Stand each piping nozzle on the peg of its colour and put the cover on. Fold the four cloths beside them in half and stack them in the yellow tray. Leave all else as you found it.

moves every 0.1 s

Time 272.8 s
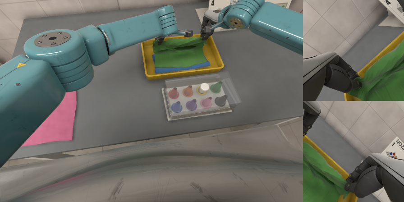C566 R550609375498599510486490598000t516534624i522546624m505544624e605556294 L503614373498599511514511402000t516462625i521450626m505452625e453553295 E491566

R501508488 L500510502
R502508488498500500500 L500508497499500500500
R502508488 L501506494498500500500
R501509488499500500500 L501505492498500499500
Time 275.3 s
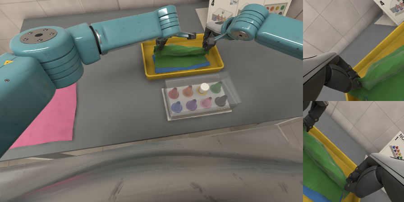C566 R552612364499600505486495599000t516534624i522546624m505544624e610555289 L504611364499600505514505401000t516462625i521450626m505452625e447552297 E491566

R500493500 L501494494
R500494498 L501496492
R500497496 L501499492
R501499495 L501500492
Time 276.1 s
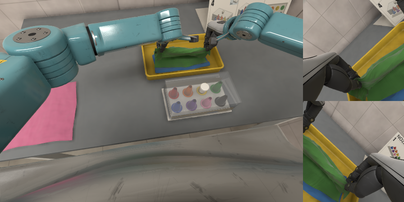C566 R552609362499600505486495599000t516534624i522546624m505544624e611554288 L505610359499600505514505401000t516462625i521450626m505452625e444552297 E491566

hold
hold
hold
R500501498 L500501498
R501501496 L501501496
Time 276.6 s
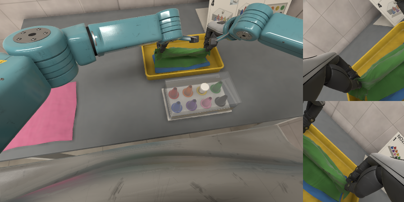C566 R552610361499600505486495599000t516534624i522546624m505544624e611554287 L505610359499600505514505401000t516462625i521450626m505452625e444552297 E491566

R501501494 L501501493
R501502493 L501502491499500500500
R501502493499500500500 L501502490
R502502493 L502502490
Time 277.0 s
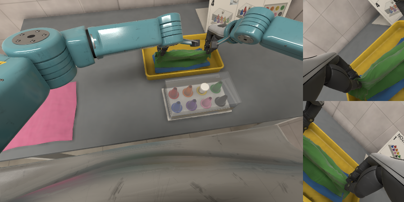C566 R552610359499600504485496599000t516534624i522546624m505544624e613554286 L505610355499600504514504401000t516462625i521450626m505452625e443553297 E491566

R502502493 L502503491499500500500
R501503493499500499500 L501504491
R501505494 L501505493
R501506496 L500507495
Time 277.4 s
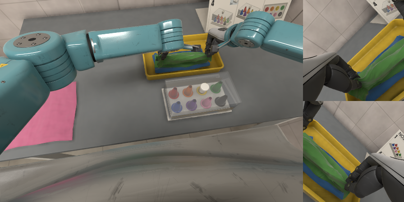C566 R553612356500600503485497599000t516534624i522546624m505544624e614554285 L506612351499600503514503401000t516462625i521450626m505452625e443554296 E491566

R501507497 L500509497
R500507498 L500510499
R500508499 L500510500
R500508500 L500509502e501510496
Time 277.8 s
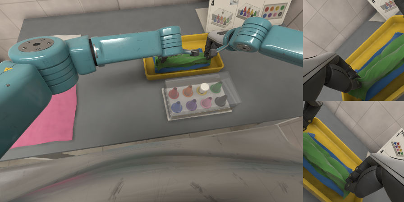C566 R553615355500600503485497599000t516534624i522546624m505544624e613555284 L506616351499600503514503401000t516462625i521450626m505452625e443557296 E491566

R500508501 L500508504
R499507501 L499506506
R499506502 L499504509
R500506504 L499503509
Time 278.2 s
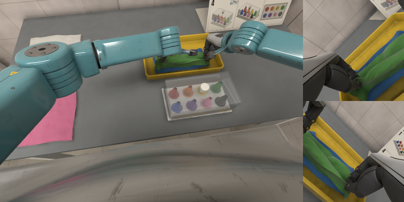C566 R553618356500600503485497599000t516534624i522546624m505544624e613556284 L506619354499600503514503401000t516462625i521450626m505452625e444559295 E491566

R500505506 L499503509
R499504507 L498503510
R499504507 L498503510
R499503507 L499502509
